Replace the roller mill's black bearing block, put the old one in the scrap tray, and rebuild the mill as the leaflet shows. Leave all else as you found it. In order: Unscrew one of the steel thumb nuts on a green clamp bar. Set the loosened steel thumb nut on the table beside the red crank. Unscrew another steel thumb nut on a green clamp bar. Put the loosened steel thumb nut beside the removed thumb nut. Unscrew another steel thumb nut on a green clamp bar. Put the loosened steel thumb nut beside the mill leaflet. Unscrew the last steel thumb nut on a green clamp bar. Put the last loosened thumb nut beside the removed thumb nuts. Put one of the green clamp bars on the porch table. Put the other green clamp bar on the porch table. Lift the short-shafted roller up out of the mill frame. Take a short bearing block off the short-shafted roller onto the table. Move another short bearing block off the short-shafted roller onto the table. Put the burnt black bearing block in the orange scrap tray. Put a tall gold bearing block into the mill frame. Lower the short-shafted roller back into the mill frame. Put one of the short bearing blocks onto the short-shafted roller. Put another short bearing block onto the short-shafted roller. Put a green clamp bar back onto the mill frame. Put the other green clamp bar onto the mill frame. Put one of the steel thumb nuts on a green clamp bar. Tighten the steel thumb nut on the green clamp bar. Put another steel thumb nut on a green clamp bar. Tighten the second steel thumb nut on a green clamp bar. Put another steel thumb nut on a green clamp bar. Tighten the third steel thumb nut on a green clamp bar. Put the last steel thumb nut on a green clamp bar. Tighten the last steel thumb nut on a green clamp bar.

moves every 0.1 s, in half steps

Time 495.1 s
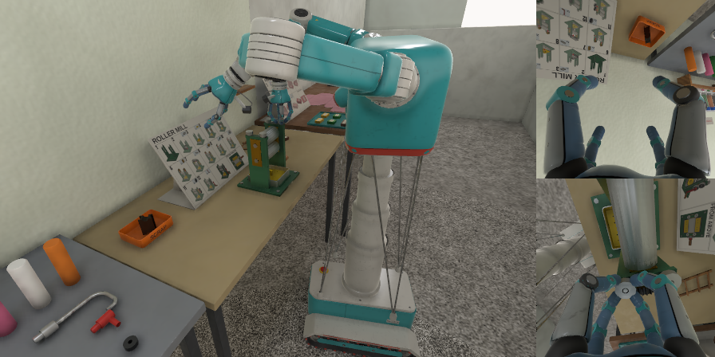C529 R508596533500600500500500600021t500482622i517500622m500517621r483500622e534512592 L450562461423564508537554424096t500555623i555500623m500445623r445500623e504516387

R501498496499610502500e502482488
R501498496499610502500i484501492r517501491
R501498498499610502500i484501491r517501491
R501498498499610502500i483501491r517501491e502480486
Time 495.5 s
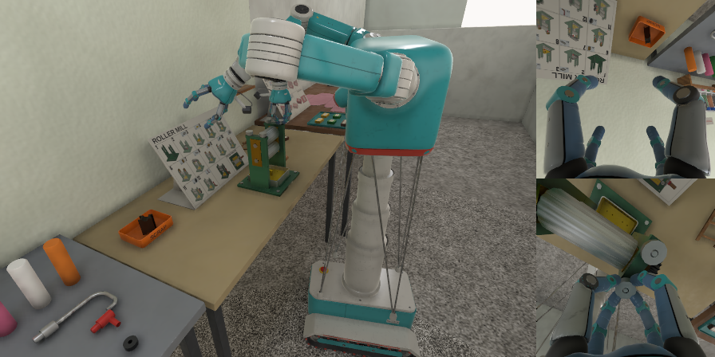C529 R508596532500600500565500576021t500482622i518500622m500517621r483500622e535508590 L450562461424564508537554424096t500555623i555500623m500445623r445500623e504516387

R501498498500610500500i483502491r517502491
R501498498500610500500i483502491r517502491
R501498498499612502500i483502491r517502491
R501498498499610502500i483502491r517502491e504476480
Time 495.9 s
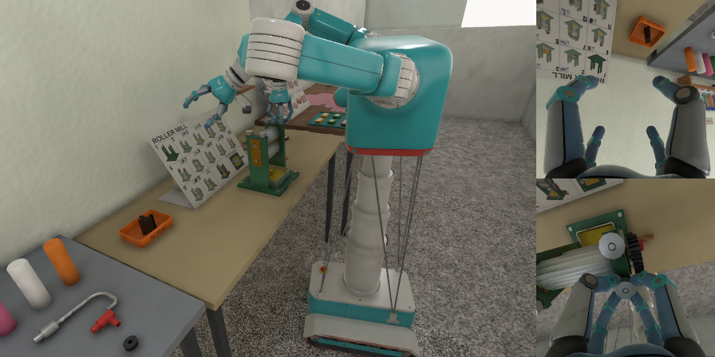C529 R508596532500600500600500504021t500482622i518500622m500517621r483500622e535504588 L450562461424564508537554424096t500555623i555500623m500445623r445500623e504516387

R500500500499610502500i483502491r517502491
R500500500500610500500i483502491r517502491
R502500501500610500500i483502491r517502491
R502500501500610500500i483502491r517502491
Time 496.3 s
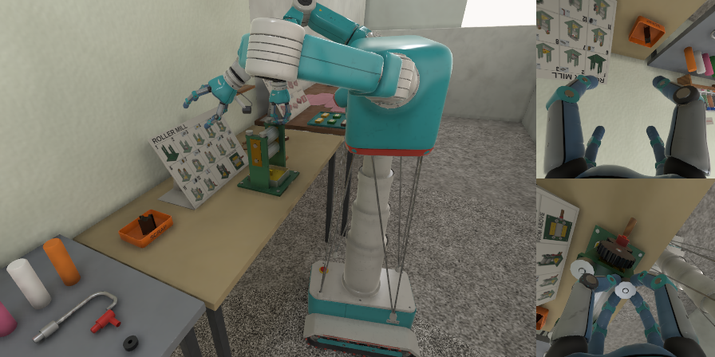C529 R508596532500600500564500424021t500482622i518500622m500517621r483500622e536499584 L450562461424564508537554424096t500555623i555500623m500445623r445500623e504516387

R502500501500610500500i484502491r517502491e507472471
R502500501500610500500i484502492r516502492
R502500501502582501500t500506498i492501497m500493497r508501497
R504500501500538500500t500499500i500500501m500500501r500500501
